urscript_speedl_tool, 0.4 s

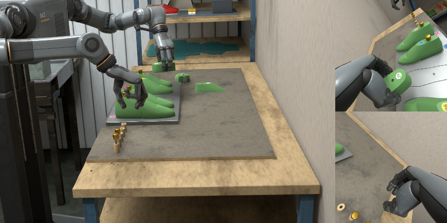R -136 465 1447, 0 100 0, 100 0 5, 25, tips 17 26 123, 25 67 125, 6 67 124, -13 40 66. L -39 478 1988, 1 100 0, -35 0 94, 42, tips 17 -17 124, 26 -74 124, 6 -76 125, -14 -43 56. Base. Camera 634, -1 32 95, 100 4 0

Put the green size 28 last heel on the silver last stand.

speedl(in_tool([0.000, 0.000, 0.000, 0.00, 0.00, 0.00]), a=5) # right
rq_move(188) # right
set_thumb([0.000, 0.000, 0.000]) # right
set_index([0.000, 0.000, 0.000]) # right
set_middle([0.000, 0.000, 0.000]) # right
set_ring([0.000, 0.000, 0.000]) # right
speedl(in_tool([0.234, -0.032, 0.155, -0.01, 0.00, 0.80]), a=5) # left
rq_move(183) # left
set_thumb([0.000, 0.000, 0.000]) # left
set_index([0.000, 0.000, 0.000]) # left
set_middle([0.000, 0.000, 0.000]) # left
set_ring([0.000, 0.000, 0.000]) # left
set_base([0.000, 0.000, 0.000])
